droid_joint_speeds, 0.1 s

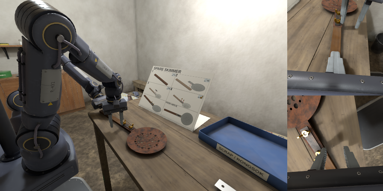R joints 25 11 30 123 -32 54 -40, 347 -231 36, 0 0 -100, -91 41 0, 40. L joints 4 46 29 112 43 23 63, 396 -103 28, -3 -83 -55, -100 4 -1, 0. Torso joints 388. Base. Camera 10 -726 400, 69 63 -35, 66 -75 -3

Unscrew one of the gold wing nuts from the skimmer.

[0.08, 0.02, -0.05, -0.11, 0.01, 0.04, -0.17, 0.64, 0.00, 0.00, 0.00, 0.00, 0.00, 0.00, 0.00, 1.00, 0.000, 0.000, 0.000, 0.00]
